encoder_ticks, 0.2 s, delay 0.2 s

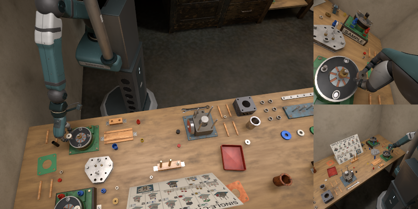R joints -90 41 106 -5 1, 48 591 106, -1 2 -100, 1 100 2, 12, tips 15 27 124, 15 63 125, 7 45 62. Torso joints 674. Base. Camera -466 822 1014, 11 -48 -87, -98 -21 -1
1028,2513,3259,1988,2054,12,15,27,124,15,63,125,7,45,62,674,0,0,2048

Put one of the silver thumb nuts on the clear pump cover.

1028,2534,3252,1975,2051,0,17,40,121,17,51,121,7,45,62,674,0,0,2048
